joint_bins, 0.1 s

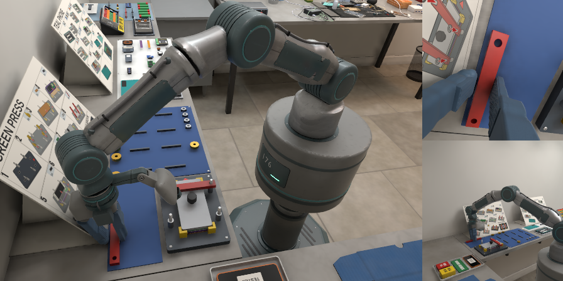R joints -7 56 65 3 67 -69, 695 90 13, -14 4 -99, -95 28 15, 23. Torso joints 106. Base. Camera 754 540 657, -41 -65 -64, -87 49 6

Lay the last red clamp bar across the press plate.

128 128 128 129 128 127 29 128 128 128 128
